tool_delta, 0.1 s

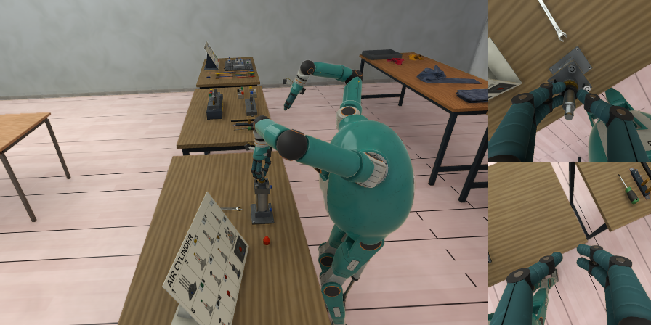R 212 601 1610, -39 91 15, 33 -1 94, 21, tips 0 -19 145, 12 19 146, -12 18 147. L 50 725 1117, -2 100 -1, 62 2 79, 16, tips 0 19 145, 12 -14 146, -12 -15 146. Base. Camera 940, -2 51 86, 100 3 0

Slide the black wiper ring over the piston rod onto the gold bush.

R500500500t500500500i500500500m500500500 L500500504500500500485t500488496i500508496m500511496 B500500500
